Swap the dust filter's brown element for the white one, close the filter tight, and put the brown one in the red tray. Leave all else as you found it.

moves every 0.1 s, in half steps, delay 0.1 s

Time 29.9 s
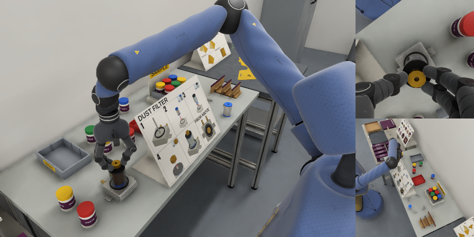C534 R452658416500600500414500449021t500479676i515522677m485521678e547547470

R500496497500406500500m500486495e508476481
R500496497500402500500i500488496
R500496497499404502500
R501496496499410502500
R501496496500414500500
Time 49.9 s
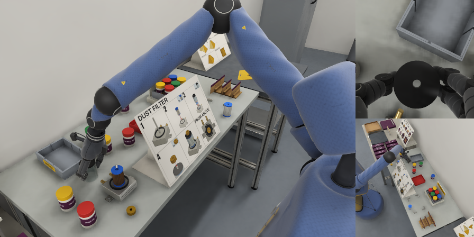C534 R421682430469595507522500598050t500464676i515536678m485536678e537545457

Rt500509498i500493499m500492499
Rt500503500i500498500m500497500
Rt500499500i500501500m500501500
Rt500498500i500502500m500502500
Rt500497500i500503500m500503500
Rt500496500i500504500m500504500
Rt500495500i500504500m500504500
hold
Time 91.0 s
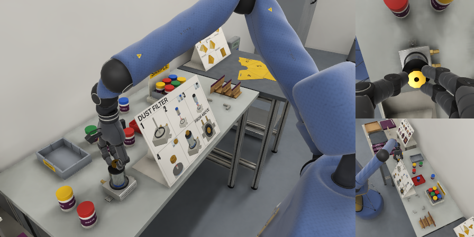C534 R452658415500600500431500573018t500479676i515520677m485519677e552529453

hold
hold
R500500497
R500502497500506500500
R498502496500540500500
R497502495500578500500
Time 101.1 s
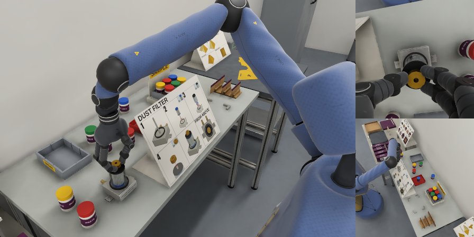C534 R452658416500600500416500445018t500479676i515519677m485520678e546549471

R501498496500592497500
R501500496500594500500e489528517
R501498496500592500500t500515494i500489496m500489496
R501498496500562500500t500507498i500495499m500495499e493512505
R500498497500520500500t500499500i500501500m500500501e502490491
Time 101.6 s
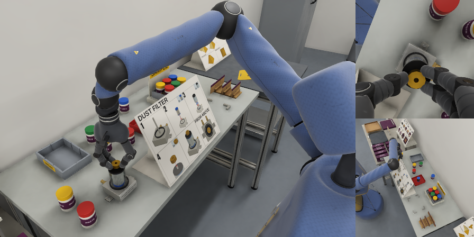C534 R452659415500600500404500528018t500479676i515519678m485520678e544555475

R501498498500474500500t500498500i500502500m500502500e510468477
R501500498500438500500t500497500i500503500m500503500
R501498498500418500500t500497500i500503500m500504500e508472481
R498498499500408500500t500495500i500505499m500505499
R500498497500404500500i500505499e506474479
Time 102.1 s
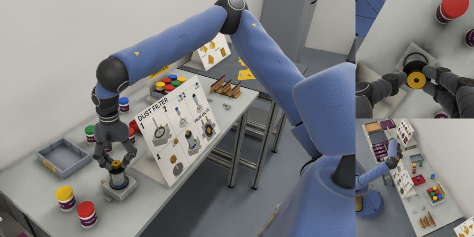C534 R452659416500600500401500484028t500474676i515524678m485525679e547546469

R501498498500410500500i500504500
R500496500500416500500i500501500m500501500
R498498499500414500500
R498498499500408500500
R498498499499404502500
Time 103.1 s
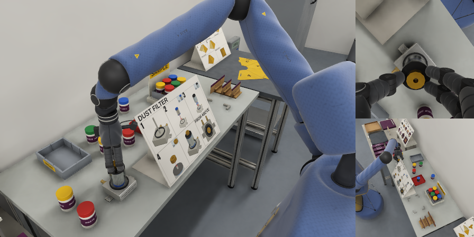C534 R452659416500600500539500408034t500471676i515528677m485528678e550532456

R498498496499402502500e506474467
R498498496499402502500
R500496497500400500500
R501498496500398500500e504474460
R499496494499398502500
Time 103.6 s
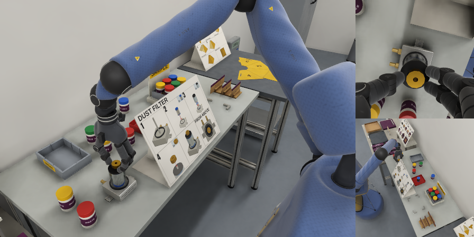C534 R452659416501600500598499480034t500471676i515528677m485528678e552524445

R499496494499398502500
R501498496499398502500e502476456
R502498497500398503500
R502496497500400503500
R501498496500398500500
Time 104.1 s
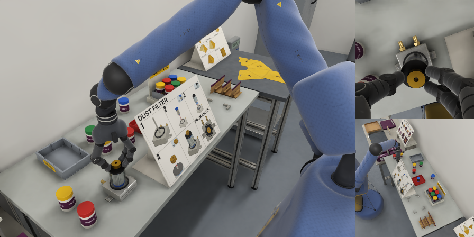C534 R452659415500600500570500571034t500471676i515528677m485528678e554517432

R501498496500398500500e498484448
R501498496500398500500
R502496497500400500500
R503498500499398502500t500504500i500496500m500496500e497488452
R503498500499398502500
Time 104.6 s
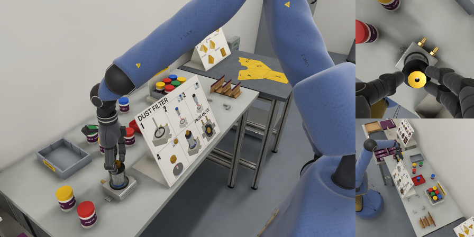C534 R452659415500600500480500598034t500471676i515527677m485528678e554512417

R502498497500406500500t500504500m500496500
R500496497500442500500t500504500i500496500m500496500
R500498497t500504500m500501500
R501498498500498500500t500504501i500496501m500501500
Rt500500501i500501500m500499500
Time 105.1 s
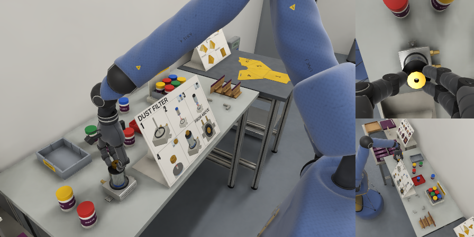C534 R452659415500600500431500572024t500477676i515522678m485525678e554511410

Rt500506497i500496498m500493498
R500500497500508500500t500513494i500491496m500488496
R500500497500544500500t500517493i500487496m500486496e500516571
R501498498500582500500
R502498501500600500500t500514494
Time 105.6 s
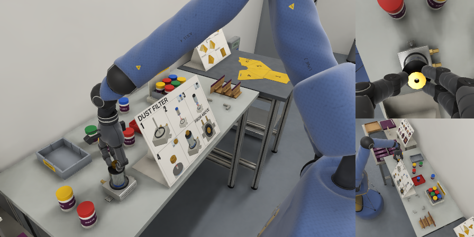C534 R452659415500600500449500586020t500480676i515520677m485523678e554513421

R501498498501604498500t500515494m500487496
R501498498501604498500
R501498498500604500500
R501498498500604500500
R503498500501604498500
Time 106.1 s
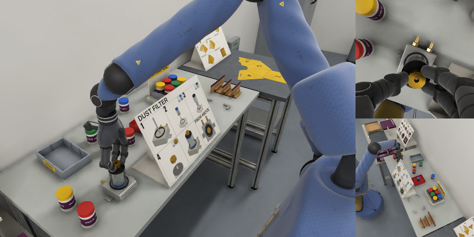C534 R451659415499600499544501590019t500479676i515520677m485522678e554519437

R503498500501604498500e488528544
R501498498501604498500
R502500497501604498500
R504500498500604500500e489532543
R504500498500602500500
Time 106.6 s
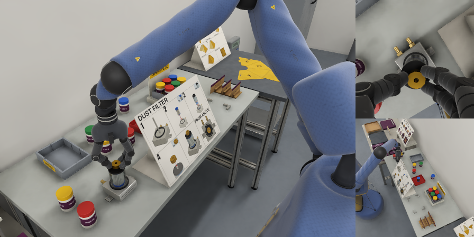C534 R451659416500600500599500512019t500479676i515519677m485522678e552527450

R502500497501600498500
R502498497500598497500e487534533
R502500497500598497500
R502500497501600498500
R502500497501600498500e488532531
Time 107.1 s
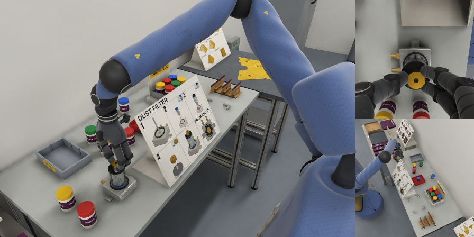C534 R452659416500600500560500420019t500479676i515519677m485522678e550536460

R502500497500598500500
R502500497500598500500e489534530
R502500497501598498500
R502500497500598497500e486534524
R501500496500598500500
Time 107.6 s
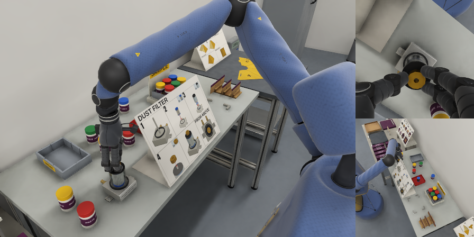C534 R452659416500600500479500402019t500479676i515519677m485522678e547544467

R502500497500596500500e490532523
R502500497501594498500
R501500496501594498500
R501500496500594500500e488530519
R500500497500594500500
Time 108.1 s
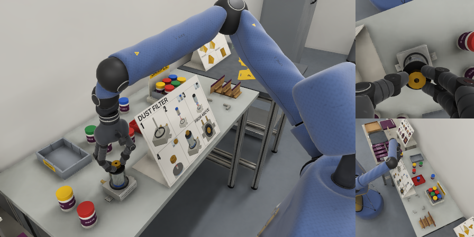C534 R453659416500600500406500466019t500479676i515520677m485522678e545552473

R500500497501594498500
R500500497501594498500e490526513
R500500497500568500500t500507497i500495498m500493498
Rt500501500i500500501m500500501e501498498
R502500501500484500500t500499500i500501500m500501500e509468479
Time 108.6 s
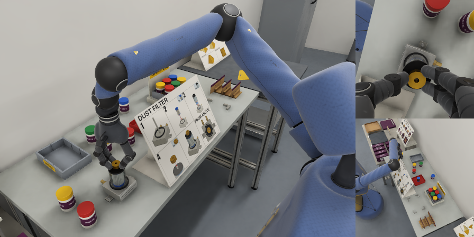C534 R453659415500600500405500532020t500479676i515520677m485523678e544556475

R502500501501444498500t500498500i500503500m500503500e510460475
R500500500500420500500t500497500i500503500m500504500
R500498500500408500500t500497500i500502500m500504500e508476483
R500498500500404500500i500501499m500504500
R500498497500402500500i500501499m500504500e506472479
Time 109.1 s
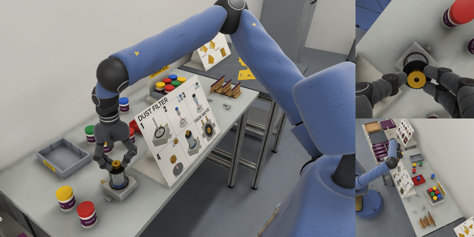C534 R453659416500600500408500460029t500474676i515525678m485527678e547547469

R500498497500402500500m500502500
R498498499500406500500
R498500499500414500500t500499500i500501501m500499501
R500498497499416502500t500498500
R500498497499412502500
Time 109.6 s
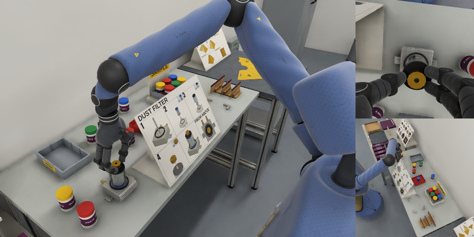C534 R452659416500600500464500407031t500473676i515526678m485527678e548540464

R498498496500406500500
R498498496502404501500m500501500e502474468
R498498496502402501500
R500498497500402500500e505474468
R498498499500402500500
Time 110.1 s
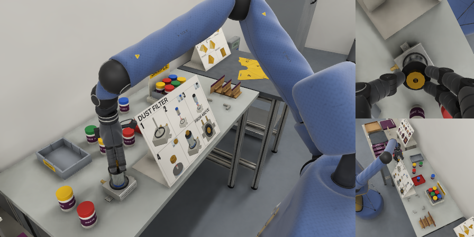C534 R452659416500600500553500415032t500472676i515527678m485527678e550532456

R498498496499402502500e504474465
R499498494499400502500
R501498496502400501500
R501498496502398501500i500501500e504474460
R499498494499398502500
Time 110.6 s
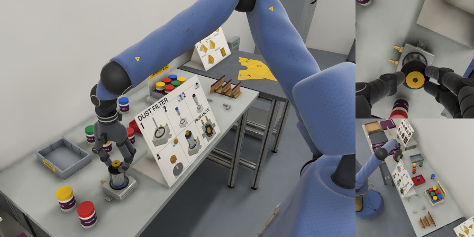C534 R452659416500600500600500495033t500472676i515527678m485527678e552524444

R501498496499398502500e505476458
R501498498499398502500t500499500
R502498497500398500500
R501498496500398500500e499478453
R501498496499398502500
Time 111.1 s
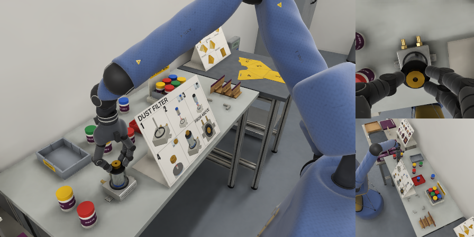C534 R452659415501600500559500581034t500471676i515527678m485527678e553517431

R502498497499398502500
R502498497499398502500e500484449
R501498498499398502500t500503500i500497500m500497500
R501498498502398501500t500504500i500495500m500495500
R501498498502402501500t500504500m500495500
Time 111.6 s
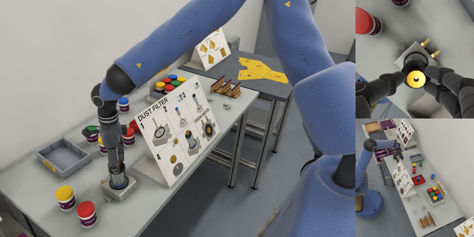C534 R452659415500600500455500589029t500473676i515525678m485525678e554512416

R501498498500434500500t500504500i500495500m500495500
Rt500504500i500495500m500501500
R501498498500496500500t500501500i500501500m500501500
Rt500504499i500496499m500495499
R501498496500504500500t500511496i500491497m500490497
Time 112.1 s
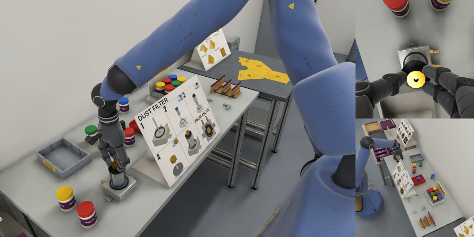C534 R453659416500600500431500572024t500476677i515523678m485523678e554511412

R500498497500536500500t500514495i500488496m500488496e497512539
R500498497500576500500t500514495i500488496
R500498497500598500500t500516494i500486495m500486495
R498498496500604500500
R498498496500602500500m500487496e494520553
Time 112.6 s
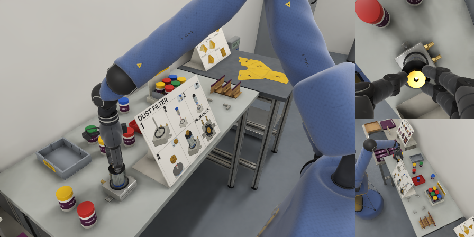C534 R452659415500600500493500600021t500478676i515521678m485520677e554515426

R500498497500602500500
R498498499500602500500
R498498499501602498500e491528547
R498500499501602498500
R500498500501602498500e491528544
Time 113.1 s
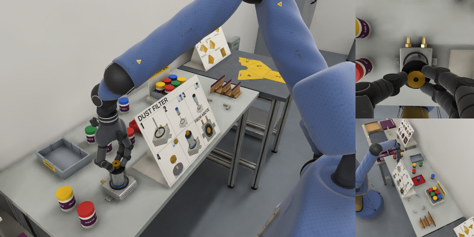C534 R452659415500600500573500569021t500477676i515521678m485520678e553521440

R500498500500602500500
R500500500500604500500e489530543
R502500501501604498500
R503500500501602498500
R503500500501600498500e489532537
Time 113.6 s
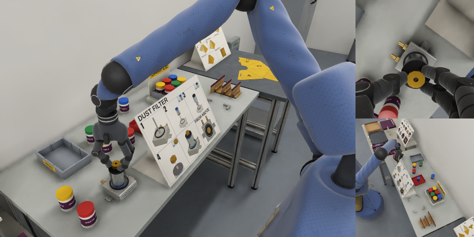C534 R451659416499600500594500467021t500477676i515521678m485520678e551529452

R503500500501600498500
R503500500501598498500e488532534
R503500500500598500500
R504500498498598499500e488534531
R504500498500596497500
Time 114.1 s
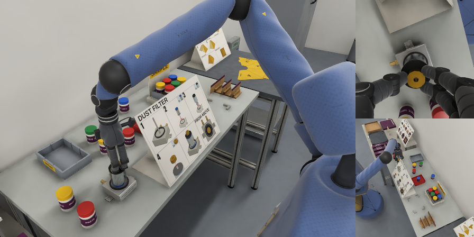C534 R452659416499600500536500407021t500477676i515521678m485520678e549537462

R504500498501596498500
R505500497501598498500e487532526
R505500497500598497500
R504500495501598498500e488532521
R504500495501598498500
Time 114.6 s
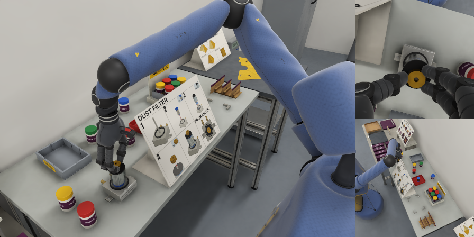C534 R452659416500600500446500416021t500478676i515521678m485521678e547546469

R504500495501596498500e488530519
R504500495500594500500
R502502494500594500500e489528517
R502502494500594497500
R502500494500594497500
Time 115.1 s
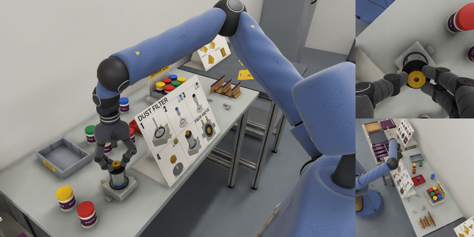C534 R453659416499600500400499493021t500478676i515521678m485521678e545553474

R501502496501570498500t500508497i500493498m500493498e491518508
Rt500499500i500499500m500499500e499494494
R501502496498482499500t500498500i500501500m500502500e508470481
R501502498498444499500t500498500i500503500m500503500e513460474
R501502498500420500500t500497500i500504500m500504500
